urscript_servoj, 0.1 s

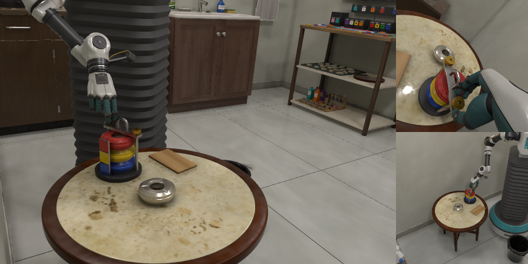R joints -49 36 99 -24 -42 104, 138 -475 657, 0 0 -100, 56 -83 0, 27, tips 15 26 125, 24 68 126, 7 68 125, -10 41 66, -21 39 60. Torso joints 346. Base. Camera 582 -1371 1030, -17 91 -38, 98 21 6
servoj([-0.8629, 0.6206, 1.7320, -0.4242, -0.7266, 1.8116])
rq_move(182)
set_thumb([0.015, 0.026, 0.125])
set_index([0.024, 0.068, 0.126])
set_middle([0.007, 0.068, 0.125])
set_ring([-0.010, 0.041, 0.066])
set_little([-0.021, 0.039, 0.060])
set_torso([0.346])
set_base([0.000, 0.000, 0.0000])

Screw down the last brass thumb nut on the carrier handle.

servoj([-0.8615, 0.6180, 1.7310, -0.4258, -0.7261, 1.8108])
rq_move(186)
set_thumb([0.015, 0.029, 0.125])
set_index([0.024, 0.065, 0.126])
set_middle([0.007, 0.066, 0.125])
